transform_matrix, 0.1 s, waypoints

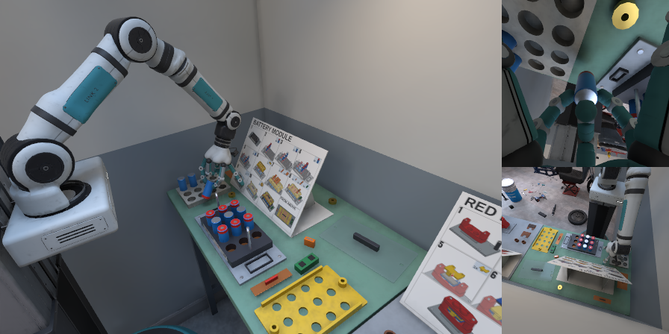R 490 168 93, -44 -2 -90, -45 -86 24, 92, tips 0 -118 127, 116 -38 126, 15 18 147, 13 -17 93, -20 -7 147. Base. Camera 234 -721 656, 38 78 -49, 87 -48 -10
matrix: 0.775 -0.451 -0.442 0.490 -0.512 -0.859 -0.022 0.168 -0.370 0.243 -0.897 0.093; gripper: 0.092; thumb: 0.000 -0.118 0.127; index: 0.116 -0.038 0.126; middle: 0.015 0.018 0.147; ring: 0.013 -0.017 0.093; little: -0.020 -0.007 0.147
base: 0.000 0.000 0.000

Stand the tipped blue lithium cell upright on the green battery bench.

matrix: 0.871 -0.314 -0.378 0.491 -0.343 -0.939 -0.009 0.167 -0.352 0.138 -0.926 0.091; gripper: 0.077; index: 0.117 -0.038 0.125; middle: 0.009 0.013 0.144; little: -0.015 -0.004 0.145
